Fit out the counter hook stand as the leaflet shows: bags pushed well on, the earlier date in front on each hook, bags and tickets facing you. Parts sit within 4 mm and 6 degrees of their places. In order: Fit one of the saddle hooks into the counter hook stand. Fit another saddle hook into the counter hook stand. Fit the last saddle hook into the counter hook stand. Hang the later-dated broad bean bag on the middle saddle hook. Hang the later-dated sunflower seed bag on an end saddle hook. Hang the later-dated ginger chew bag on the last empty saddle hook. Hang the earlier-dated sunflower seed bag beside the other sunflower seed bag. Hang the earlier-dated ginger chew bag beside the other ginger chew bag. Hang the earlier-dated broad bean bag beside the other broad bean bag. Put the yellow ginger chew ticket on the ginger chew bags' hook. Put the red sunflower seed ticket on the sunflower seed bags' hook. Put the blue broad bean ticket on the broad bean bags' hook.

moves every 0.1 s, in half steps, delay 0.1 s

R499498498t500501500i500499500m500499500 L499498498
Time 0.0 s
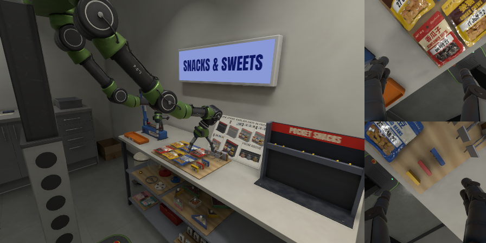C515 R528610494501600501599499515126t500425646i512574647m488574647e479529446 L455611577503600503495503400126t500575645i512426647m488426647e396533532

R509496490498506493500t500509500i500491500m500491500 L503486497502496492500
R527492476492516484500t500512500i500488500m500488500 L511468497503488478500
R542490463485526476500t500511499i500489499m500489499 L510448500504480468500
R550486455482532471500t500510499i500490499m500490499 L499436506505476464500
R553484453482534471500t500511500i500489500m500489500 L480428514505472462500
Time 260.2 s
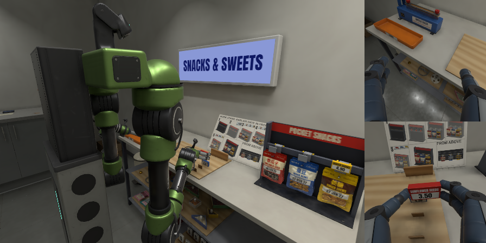C515 R534615493568535565569500427051t500465645i512533647m488533647e483626367 L410607550524558578596500471126t500575645i512426647m488426647e412626451

R589436415503502497500
R591436413
R589436413
R591436415
R591438415
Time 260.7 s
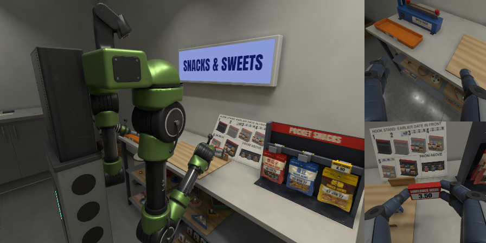C515 R552602476568533565569500427051t500465645i512533647m488533647e480625367 L410607550524557578596500471126t500575645i512426647m488426647e412626451

R591438415500500498500
R591438415
R593436415
R595436422500502498500
R599436431
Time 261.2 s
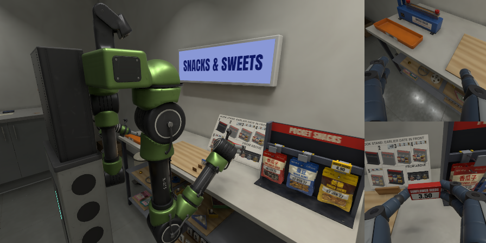C515 R571590459568532566569500428051t500465645i512533647m488533647e488626376 L410606550524557578596500471126t500575645i512426647m488426647e412626451

R604434445
R609434457
R608444469
R605458476
R596478484
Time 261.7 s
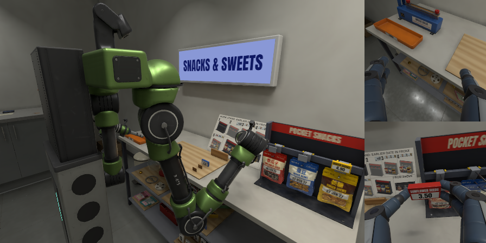C515 R593577449569532565569500427051t500465645i512533647m488533647e511622382 L410606550524557578596500471126t500575645i512426647m488426647e412626451

R585494490
R557502493
R530500497
hold
hold
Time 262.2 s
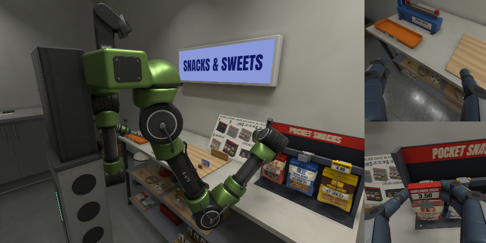C515 R609575447569532565569500427051t500465645i512533647m488533647e523618383 L410606550524557578596500471126t500575645i512426647m488426647e412626450

hold
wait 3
R496498501
hold
hold
hold
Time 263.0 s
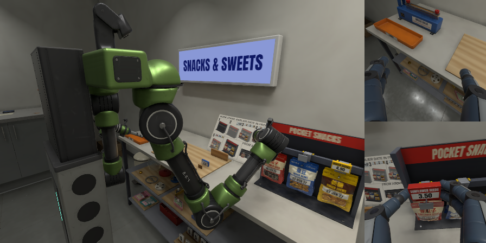C515 R609575447569532565568500427051t500465645i512533647m488533647e523618383 L410606550524557578596500471126t500575645i512426647m488426647e412626450

hold
R499510498
R498520500500500498500
R496528499502500499500
R496530499503500497500
R496528499
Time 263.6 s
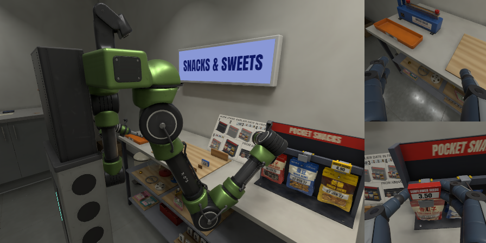C515 R609578447569531565568500427051t500465645i512533647m488533647e521619383 L410606550524557578596500471126t500575645i512426647m488426647e412626450

R498528500
R498524500
R499524498
R499524498
R499522498
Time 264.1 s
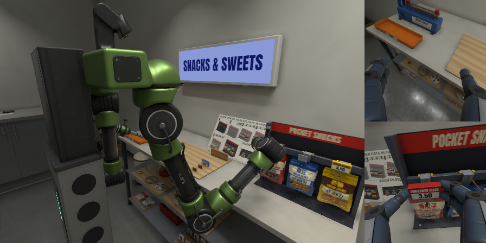C515 R608584447570530565568500427051t500465645i512533647m488533647e516620382 L410606550524557578596500471126t500575645i512426647m488426647e412626451

R498516500
R498508500
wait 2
Rt500506499i500496499m500496499
Rt500499500i500499500m500499500
Rt500498500i500501500m500501500
